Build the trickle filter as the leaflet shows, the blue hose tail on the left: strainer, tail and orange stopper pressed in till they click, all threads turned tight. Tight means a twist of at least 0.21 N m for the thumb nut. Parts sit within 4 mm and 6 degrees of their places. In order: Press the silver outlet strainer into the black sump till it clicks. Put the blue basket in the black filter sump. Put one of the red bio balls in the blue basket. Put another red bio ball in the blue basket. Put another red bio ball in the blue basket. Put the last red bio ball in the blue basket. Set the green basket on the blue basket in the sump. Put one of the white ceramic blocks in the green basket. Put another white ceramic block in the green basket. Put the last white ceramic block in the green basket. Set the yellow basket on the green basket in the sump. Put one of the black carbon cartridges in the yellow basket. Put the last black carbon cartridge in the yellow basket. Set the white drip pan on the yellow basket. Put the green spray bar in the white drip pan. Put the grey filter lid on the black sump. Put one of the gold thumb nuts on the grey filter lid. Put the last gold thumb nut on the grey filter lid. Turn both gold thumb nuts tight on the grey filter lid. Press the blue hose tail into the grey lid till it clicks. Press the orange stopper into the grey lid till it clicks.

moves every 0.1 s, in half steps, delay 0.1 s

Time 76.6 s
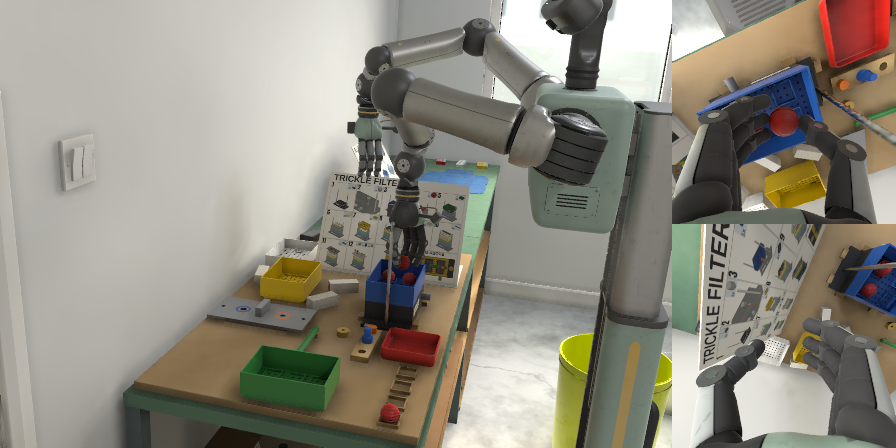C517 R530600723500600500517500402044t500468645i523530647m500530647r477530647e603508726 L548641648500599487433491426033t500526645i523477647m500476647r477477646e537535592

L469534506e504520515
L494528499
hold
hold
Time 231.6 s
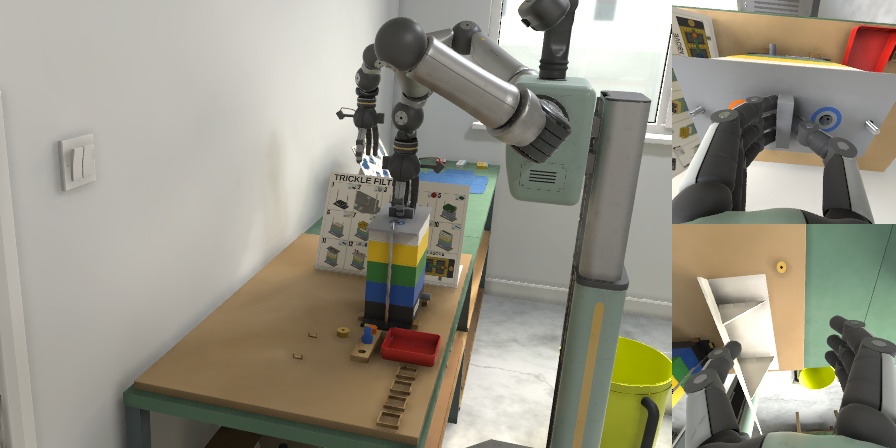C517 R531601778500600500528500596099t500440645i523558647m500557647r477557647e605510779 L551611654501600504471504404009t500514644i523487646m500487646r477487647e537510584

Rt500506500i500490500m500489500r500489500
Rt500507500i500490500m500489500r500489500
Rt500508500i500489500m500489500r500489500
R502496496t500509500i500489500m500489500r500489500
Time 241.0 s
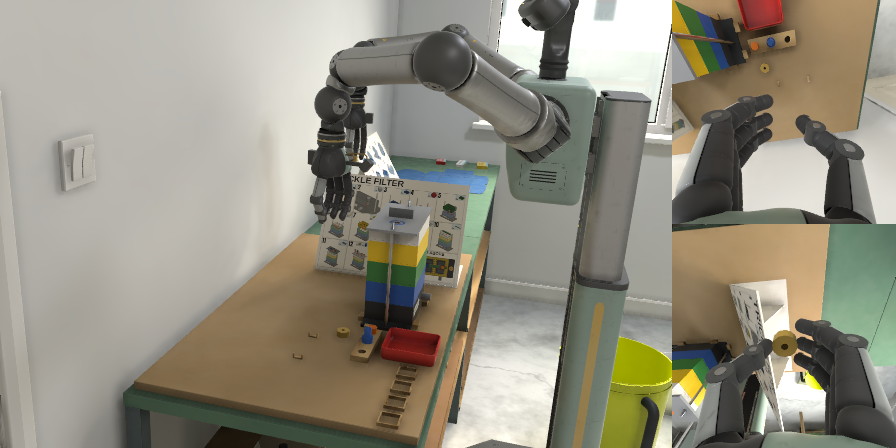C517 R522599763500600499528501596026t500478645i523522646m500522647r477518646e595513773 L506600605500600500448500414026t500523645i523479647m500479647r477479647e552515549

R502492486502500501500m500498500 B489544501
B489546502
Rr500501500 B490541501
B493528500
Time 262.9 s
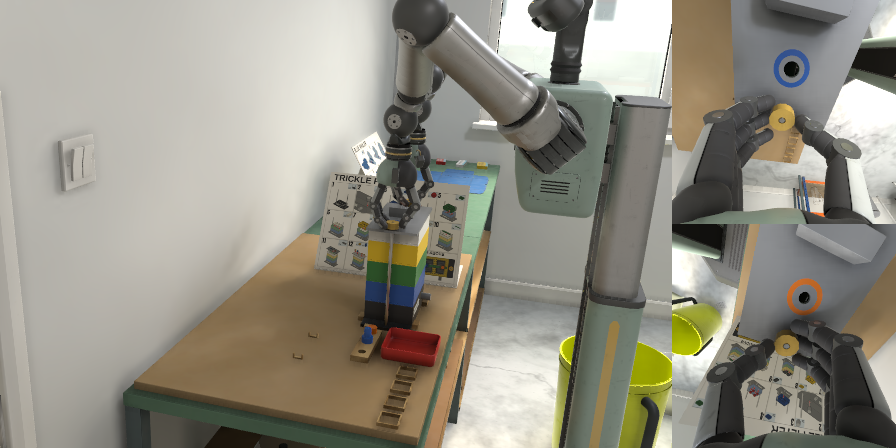C517 R558610679501600499401500485025t500481644i523516646m500523647r477516645e588513743 L544610628500600500598500481027t500521645i523481647m500476648r477481647e543497565

R504500502500494500500t500501500i500501500m500498500r500500501 L504498502500494500500t500501499i500498500m500502499r500498500
R504500502500482500500t500500499i500500499m500501500r500499500 L504498502500482500500t500505500i500495500m500500499r500495500
R502498501500446500500t500499500i500500499r500500499 L504498502500448500500t500507500i500493500m500498499r500494500
R502496501500410500500i500501500m500501500r500501500e502490495 L504498502500412500500m500498499r500495500
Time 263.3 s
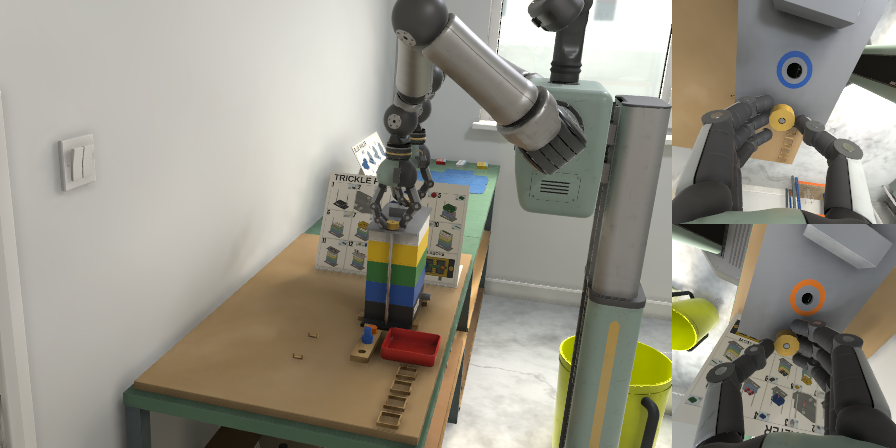C517 R558610680501600499404500473026t500480644i523517646m500524648r477516646e588513743 L544610628500600500600500493029t500523645i523479647m500476647r477478647e543498565

R500496500500396500500t500498500i500502500m500501500r500502500 L502496501500396500500
R500496500500392500500t500497500i500504500m500503499r500504500e502486495 L502496501500392500500e493508501
R500498500500392500500t500493500i500507500m500505499r500507500 L502498501500392500500
R500498500499390502500i500507501m500503499r500507501e503488493 L502500501500390500500
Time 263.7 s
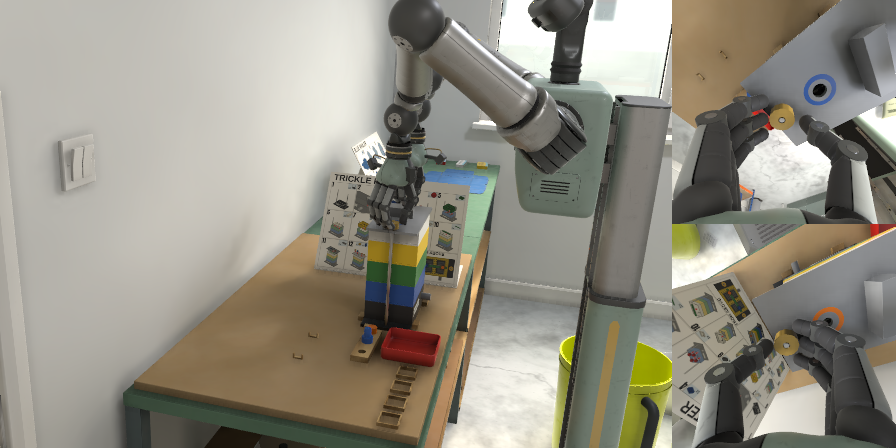C517 R557609680501600500451500413031t500478644i523519646m500526647r477519645e589511742 L544610629500600500576500565036t500527645i523474647m500474646r477474647e542500564

R498500499500392500500m500500499r500506501 L499500502500392500500
R498498499500390500500i500503501m500498500 L499498502500390500500e493510501
R499498497498392499500m500498500 L500498500500392500500
R499498497500392500500i500501500e502486490 L500498500500392500500
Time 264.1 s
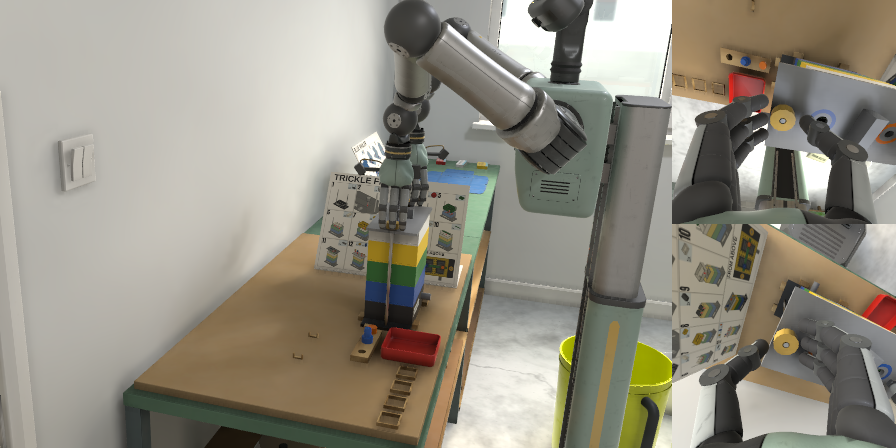C517 R556609680501600499539499408037t500473645i523525647m500527647r477525646e589508741 L544610629500600500495500600036t500528645i523474647m500474646r477474647e540503563

R501500498500392500500m500499500 L500500500500392500500
R502498496500388500500e502486490 L501500498500390500500e493510501
R502498496500392500500 L501498498500392500500
R502498496500390500500e500486489 L501498498500390500500
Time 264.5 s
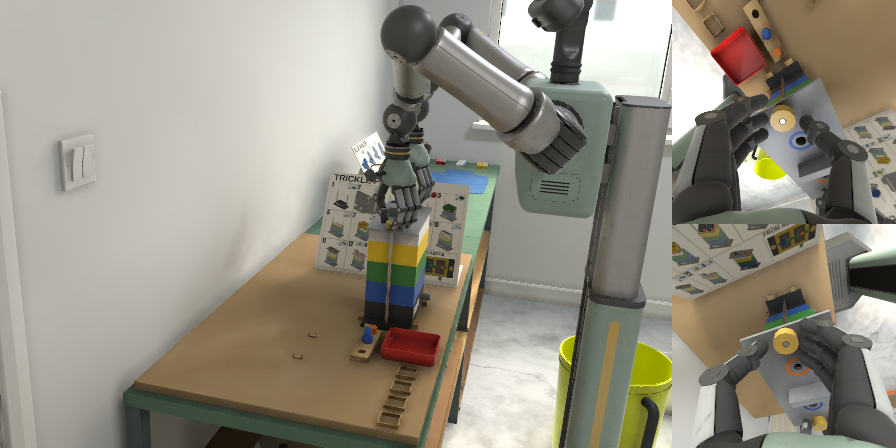C517 R556609679500600500590500456037t500472645i523526647m500526647r477525646e590506739 L543610629500600500431500572036t500528645i523474647m500474646r477474647e538505562

R502498496497390501500 L501500498500390500500
R503498497499390502500e504486491 L499498497500390500500e494510499
R505500498500392500500 L501498498500392500500
R503498497500392500500e503486488 L503498497500394500500
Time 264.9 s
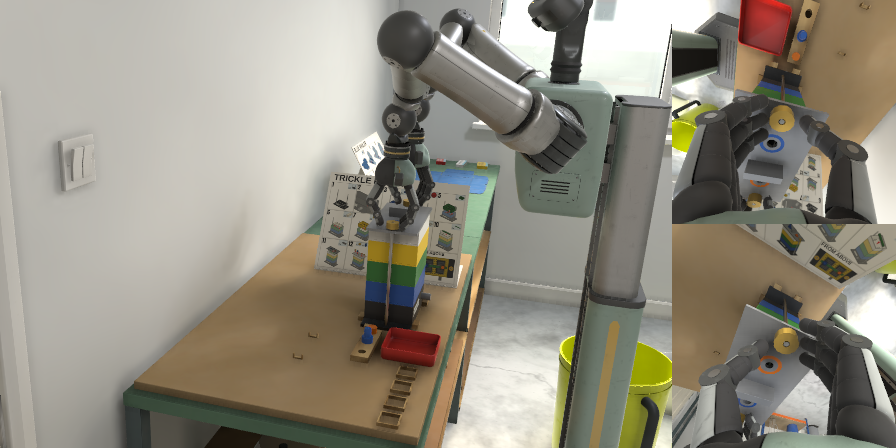C517 R556609679500600500589500546036t500472645i523526647m500526647r477525646e591502736 L543610629500600500401500488036t500528645i523474647m500474646r477474647e537508561

R503498497500392500500 L504500495500394500500e495510496
R505498498500390500500 L503500497500390500500
R507498499498392499500e504488491 L503498497500390500500
R506500501498392499500 L503498497500392500500
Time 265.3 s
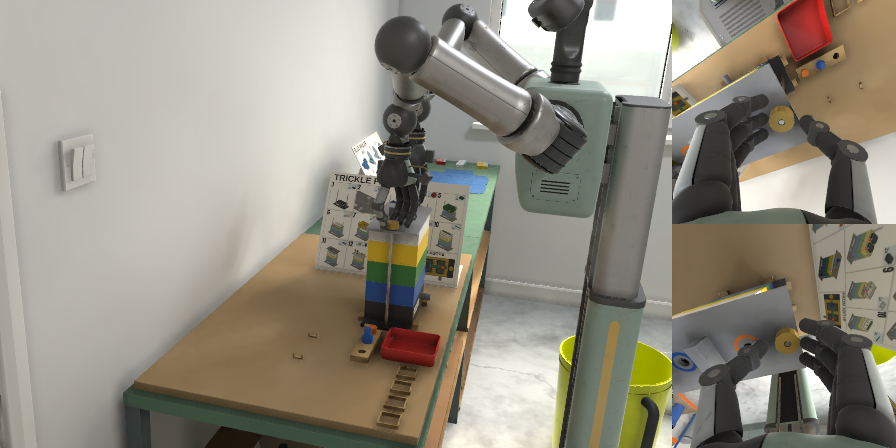C517 R557609678500600500537500593036t500472645i523526647m500526647r477525646e591500734 L543610628500600500433499426036t500528645i523474647m500474646r477474647e536510561

R506500501499390502500 L505498498500392500500e496508498
R506498501499390502500 L505500498500392500500
R504498500500392500500e505486489 L504498500500392500500e496508498
R504498502500392500500 L504498500500392500500
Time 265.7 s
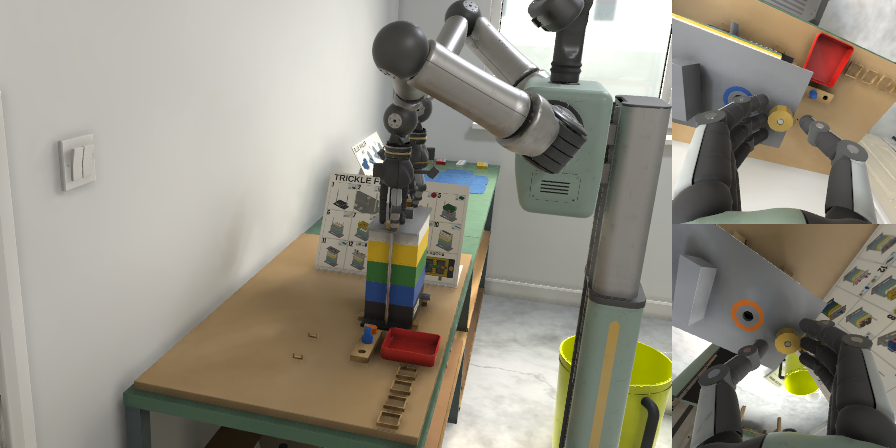C517 R558609679500600500448500585036t500472645i523526647m500526647r477525646e593496732 L544610628500600499518499402036t500528645i523474647m500474646r477474647e535512560

R504498502500392500500e505486489 L504498500500394500500
R504500502500400500500 L504500500500400500500
R504502502500438500500 L504502500500438500500
R502502501 L504504502500476500500
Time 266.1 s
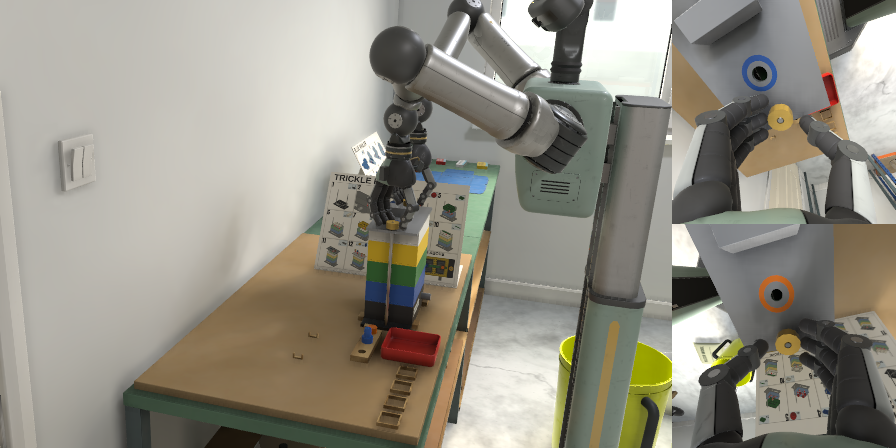C517 R558610679500600500407500537037t500472645i523526647m500527647r477525646e594494731 L544610628500600499574499432036t500528645i523474647m500473646r477474647e534514560

L502502501
R502500501500500500500
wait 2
Rt500501500i500498500m500498500r500499500 Lt500498500i500502500m500501500r500502500
R500500500498500499500t500504500i500495500m500495500r500496500 L504498502502500501500t500494500i500505500m500505500r500505500e504494502
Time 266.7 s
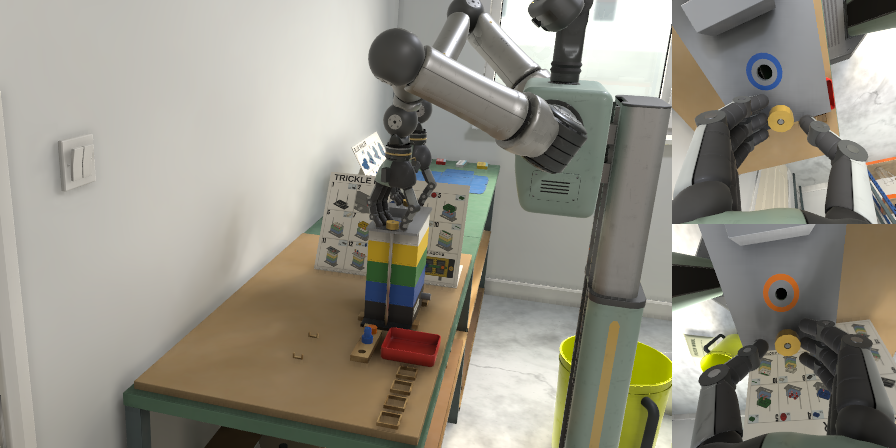C517 R558610679500600500406500533037t500472645i523526647m500526647r477525646e594494731 L544610628500600499577499436036t500528645i523474647m500473646r477474647e533515560

Rm500495500
R503498499500502500500t500504500i500495500m500495500r500496500 L504498502499502502500i500505500m500501500r500505500
R504498500500506500500t500504501m500500499r500497501 L503498499499506502500t500496498i500501499m500502499r500501499
R504498500500516500500t500507498i500496499m500495498r500497499 L503498499500518500500t500489495i500504498m500506498r500504498
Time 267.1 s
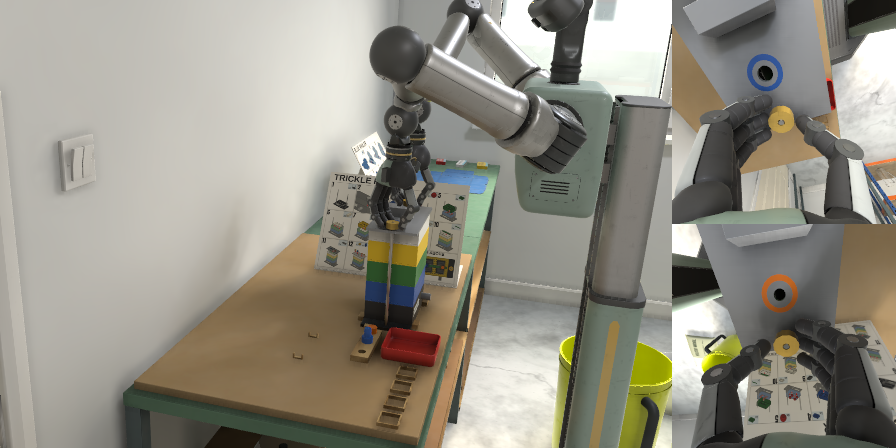C517 R557610679501600499406501534030t500476644i523521647m500523647r477521646e594494731 L544610628500600499576500435029t500522645i523479647m500475647r477479647e534514560

R503498497500552500500t500518493i500491497m500488496r500491497e497504503 L503498499500552500500t500481492i500508497m500511497r500508497
R502498496502588501500t500526487i500487495m500483495r500487495 L501498498500588500500t500480491i500510497m500513496r500510497
R501500498502604501500t500518492i500491497m500485496r500491497 L500498500500604500500t500480491m500515495
R501498498500610500500t500512495i500496499r500496499 L499498502500610500500t500481492i500507498m500518495r500507498e505490502
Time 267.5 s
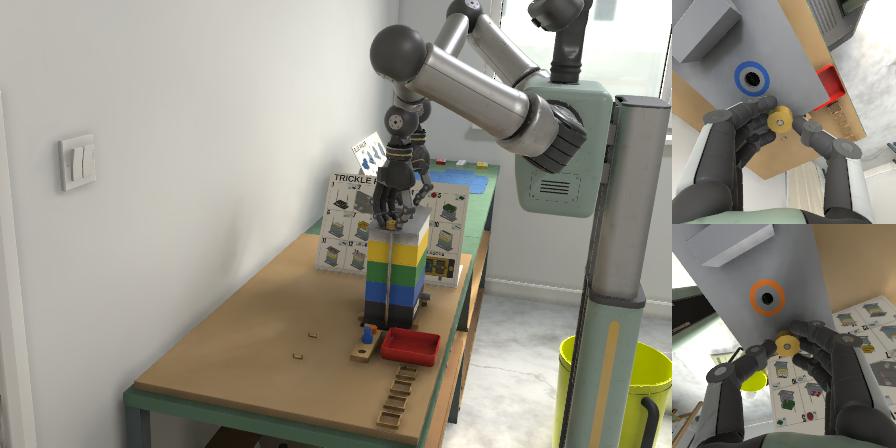C517 R557610678500600499431501572022t500484642i523511643m500524647r477512643e593496732 L544610628500600500538500408024t500516643i523487644m500474646r477487644e534513560

R499498502500608500500t500505499i500503502m500488498r500503502 L500496504500610500500t500485494i500503500m500517496r500503500
R499498502500608500500t500502500i500505502m500489498r500505502e493512506 L501496507500608500500t500490496i500499501m500514497r500499501
R500498500500608500500t500500501i500505502m500491498r500506502 L502498505500606500500t500493498i500496502m500512498r500496502
R500500500500608500500t500499500i500504501m500492498 L504498506499608502500t500496499i500494502m500510498r500494502e504488511
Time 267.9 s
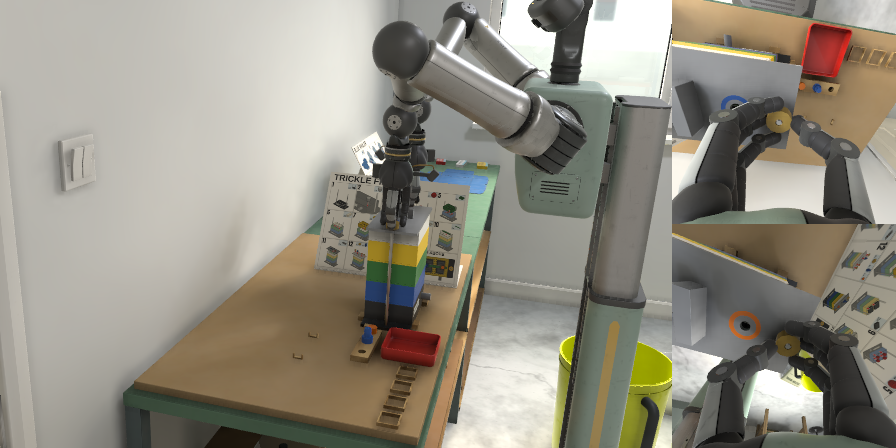C517 R557610678500600499496501600023t500483643i523511644m500524647r477512644e592498734 L543610628500600500468500405024t500516643i523490643m500474647r477491643e535511560

R502500501500610500500t500498500i500504501m500493498r500504501 L504498506499612502500t500498500i500494502m500508499r500494502
R502500501500608500500t500498500i500503501r500503501e493514506 L505498504498610499500t500499500i500495502m500507499
R500500500500608500500m500494499 L504498502498608499500i500496501m500505499r500496501
R500498500500608500500t500503500i500500501m500494499r500500501 L504498502500608500500t500498499e505488509
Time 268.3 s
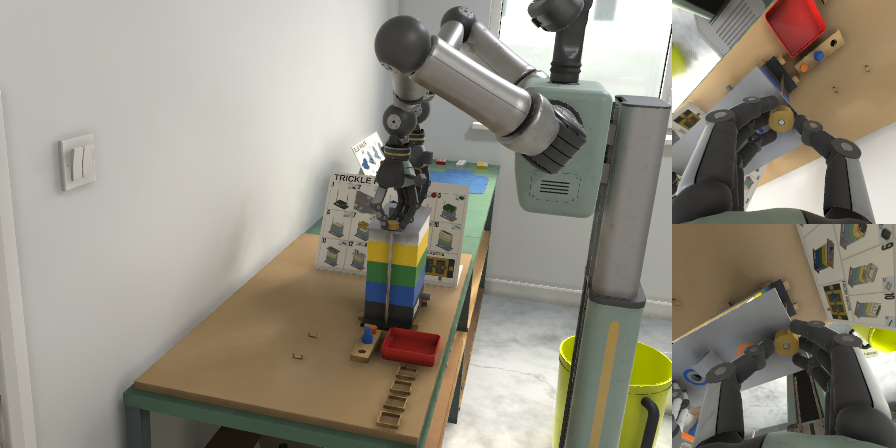C517 R556610679500600499570500572025t500480644i523516645m500523647r477517645e591501736 L543610629499600500409499458026t500520645i523484645m500476647r477485645e536509561

R500498500500608500500t500506499i500498500m500492499r500498500 L504500502500608500500t500499500m500504499r500497501
R500498500500608500500t500508498i500497499m500492498r500497499 L504500502499608502500i500498501
R500498500500608500500t500506498m500491498e496512505 L504498502499608502500t500498499i500499500e506488507
R502500501501608498500t500504499i500499500m500492498r500499500 L504498502500608500500t500497499m500503499
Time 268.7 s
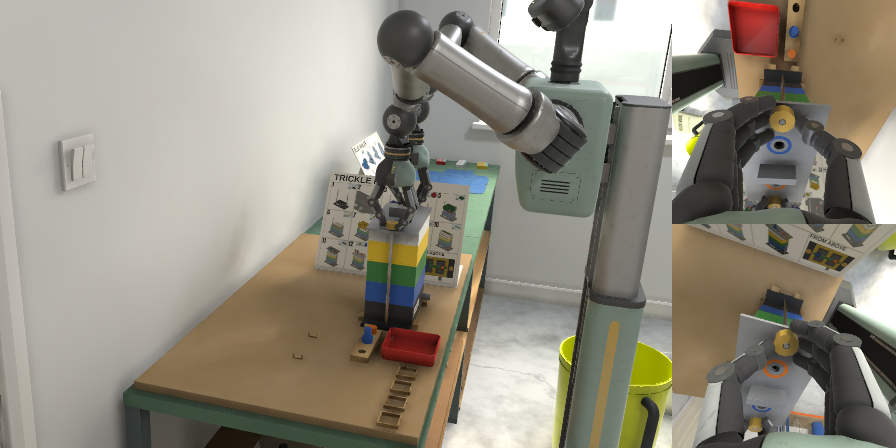C517 R556610679500600499599500489024t500481644i523514645m500523647r477516645e590505739 L543610629499600500411499546026t500521645i523481646m500477647r477481646e538506563

R502498501501610498500t500502500i500501501r500501501 L504498500500610500500r500501500
R502498501502608501500t500501500m500493498e497514507 L503498499500608500500e507488505
R504500502502608501500t500501500i500502501r500502501 L504498500500608500500i500501500
R504498502500608500500t500500499e499512508 L505498498499608502500t500497499m500503499
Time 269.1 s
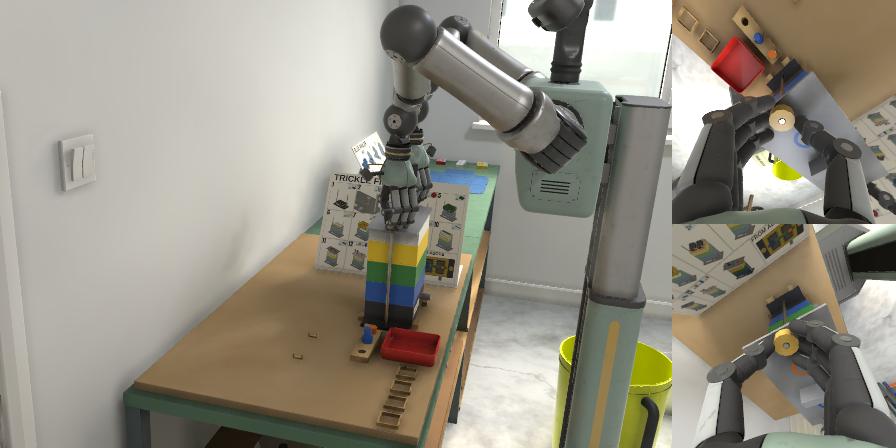C517 R556610680500600499560499420025t500481645i523515646m500523647r477516646e589508740 L543610630500600500473500596026t500520645i523481646m500477647r477482646e539504563

R502498501500610500500t500500499m500494499 L503498497499608502500
R504500502500606500500t500500499m500495499 L503498497500606500500e508488506
R504500500500608500500t500500501i500501500 L503498497500608500500
R504498500500610500500e497510503 L503498497500610500500t500498499
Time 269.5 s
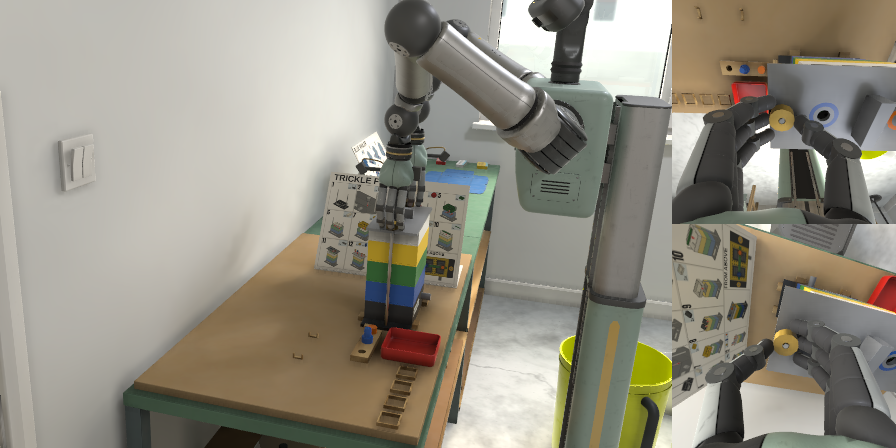C517 R557610680500600499483499401025t500479644i523516646m500522647r477517646e589511742 L544610629500600500551500586026t500520645i523482646m500477647r477482646e541501564

R504498500503610499500t500501500r500501500 L503498497499610502500
R504498500501608498500 L503498497499608502500
R504500500500610500500e498512505 L503498497500610500500t500497499e510488507
R504500500500600500500t500501500 L503498499498600499500t500495499m500504499r500501500
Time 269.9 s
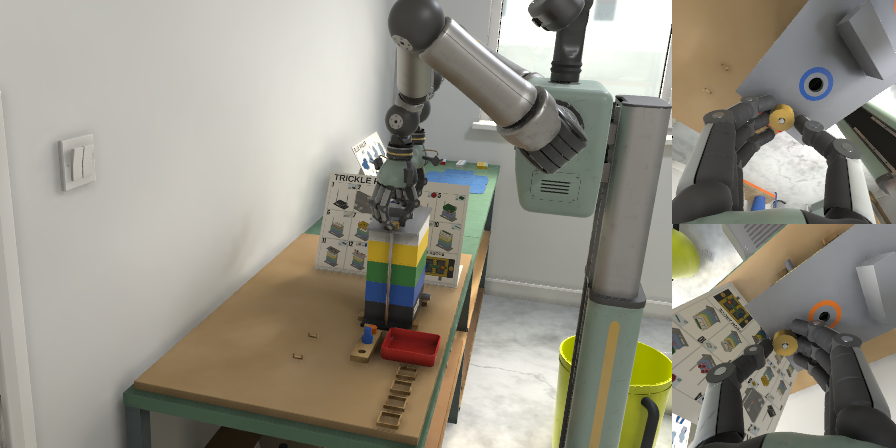C517 R557610680501600499416500445026t500479645i523517646m500522647r477518646e588513743 L544610629500600500598500521026t500520645i523482646m500477647r477482646e542498565

R504498500500562500500 L503498499499562502500i500501500m500505499
R504498500500522500500 L502498501500524500500
hold
Lt500498499m500505499
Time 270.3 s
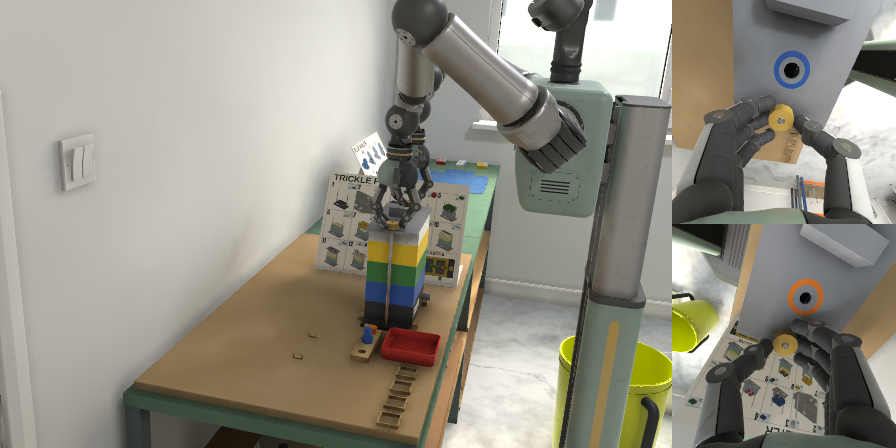C517 R557610680500600499402500480026t500479645i523517646m500522647r477518646e588514744 L544610628500600500599500483025t500519645i523483646m500476647r477483646e543497565

Rm500497499 L502498501500498500500i500499500m500503499r500499500
R504500500500494500500t500501500m500499500 L502498501500494500500t500499500m500501500r500499500
R504500502500484500500t500499500m500501500 L504498502500482500500t500499500m500499500
R502498501500448500500i500501500r500501500 L504498502502446501500t500501500
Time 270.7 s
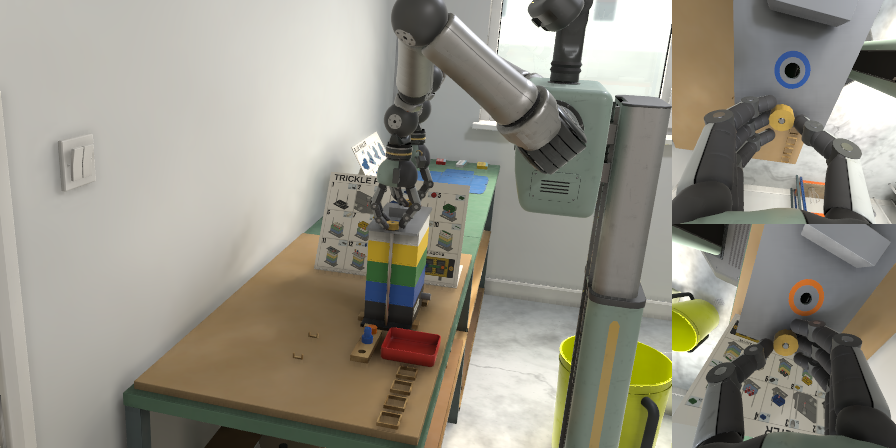C517 R557610680500600499403500477026t500479645i523517646m500523648r477518646e588514744 L544610629500600500599500486026t500520645i523482646m500476647r477482646e543498565

R502496501500412500500t500498500i500502500m500501500r500502500e502488495 L504498502502412501500i500499500m500499500r500499500e495508498
R500496500500396500500t500498500 L503496499500396500500t500502500i500498500m500499500r500498500
R500496500499392502500t500496500i500504500m500503500r500504500e505486493 L502496501500392500500t500504500i500496500m500497500r500496500
R500498500499392502500t500494500i500508500m500505499r500506500 L501498503500394500500t500507500i500494500m500494500r500493500
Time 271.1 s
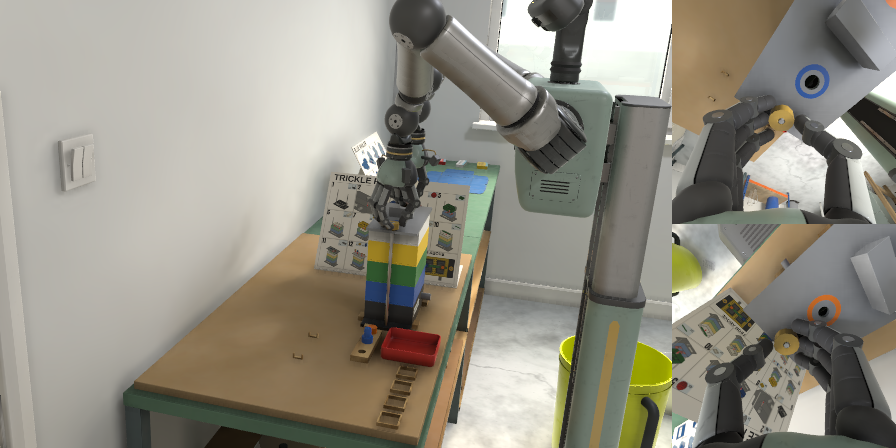C517 R557610680501600499429500430030t500478645i523518647m500525648r477520647e588512743 L544610629500600500591500541029t500521645i523481646m500475647r477482646e542499564

R498498499500390500500t500495500m500503499 L502498501500392500500t500506500i500494500m500496499e491512500
R498498499500390500500m500500499r500504500 L501498503500390500500m500498499r500495500
R498498499500394500500e501488492 L500500500500392500500m500501500e492512499
R498498499500394500500 L500500500502392501500i500499501m500502500
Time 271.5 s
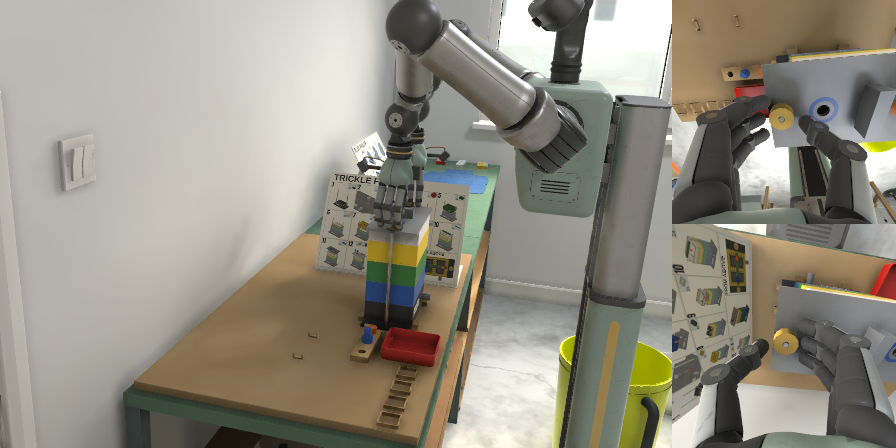C517 R557610680501600499503499400038t500473645i523525647m500528647r477525647e589510741 L544610629499600500533501594039t500527645i523475646m500471646r477475646e540502564

R500498496499392502500e502486490 L500498500502392501500m500503500e493512497
R502500496499394502500m500499500 L501498498500394500500
R502498496500392500500e500486489 L500498500500392500500e492510499
R501498498500390500500 L498500499500390500500
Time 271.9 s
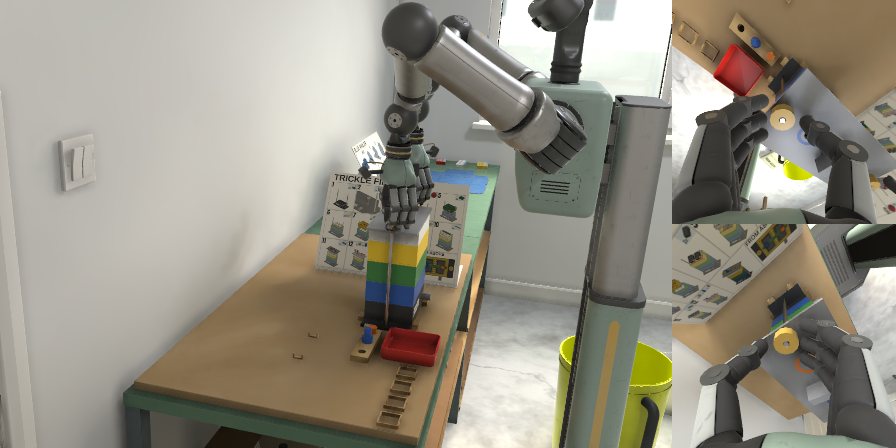C517 R556610679500600499574500432037t500472645i523526647m500527647r477526647e590507740 L544610629499600500455500589037t500528645i523474647m500473646r477474646e539504563

R502498496500392500500e502488490 L499500497502392501500e493512495
R504500495500392500500 L501500498502392501500
R504498495500392500500e502486490 L502498496501392498500e495510496
R503498497497392501500 L502498496501390498500
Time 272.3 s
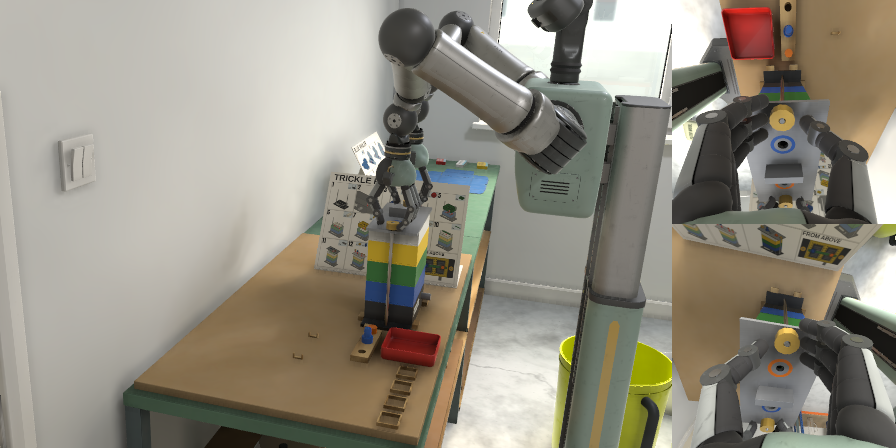C517 R556610679500600500599500517037t500472645i523526647m500526647r477526647e590503737 L543610629499600500402499519037t500528645i523474647m500473646r477474646e537507562

R503498497497390501500e504486491 L502498496500390500500
R505500498500390500500 L503500497500392500500
R504498500500390500500 L503500497500392500500e495510498
R505498498499392502500 L503500497500390500500
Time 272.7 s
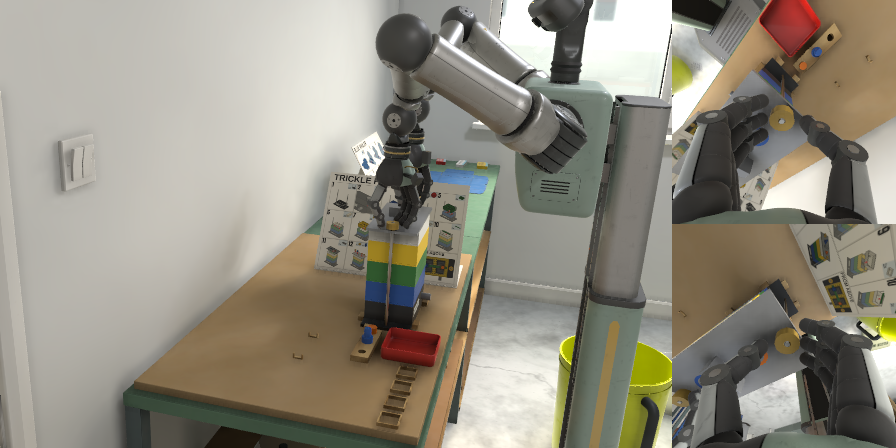C517 R556610678500600499554500584037t500472645i523526647m500526647r477526647e591500735 L543610629500600500419500441037t500528645i523474647m500473646r477474646e536510561

R506498501499394502500e506486492 L505498498500392500500
R506500501500392500500 L505498498502390501500
R506498501500390500500 L505498498502390501500e496508498
R504498500498390499500e508486491 L504498500500392500500
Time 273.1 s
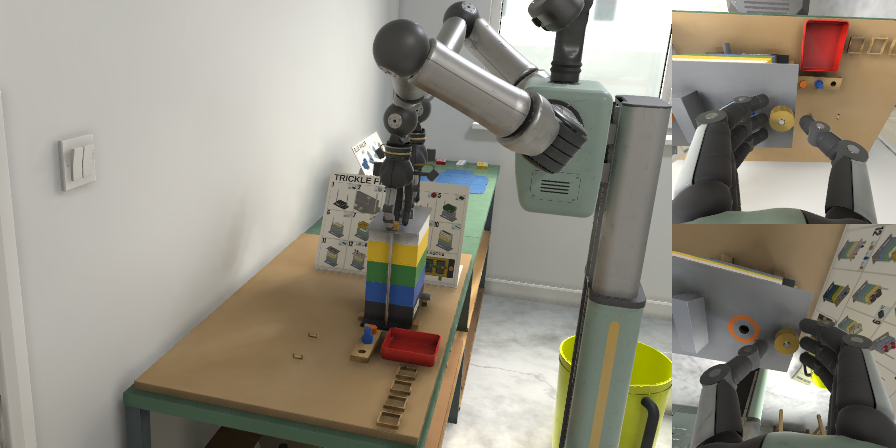C517 R557610679500600500477501597037t500472645i523526647m500526647r477526647e592497733 L543610628499600500488500401037t500528645i523474647m500473646r477474646e535512560

R504498502498392499500 L504498500500392500500
R503498503499394502500 L506498501500394500500e494512499
R504500502499400502500 L504500500501400498500
R504502502500438500500 L504502500500438500500
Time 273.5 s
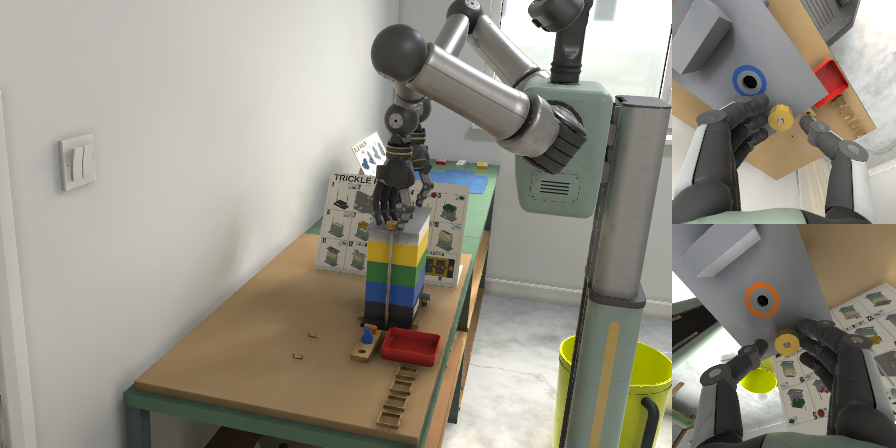C517 R557610679500600499419501558037t500472645i523526647m500526647r477526647e594495732 L544610628499600499555500417037t500528645i523474647m500473646r477474646e534513560

R502502501500478500500 L502504501500478500500
L502502501502496501500
hold
hold
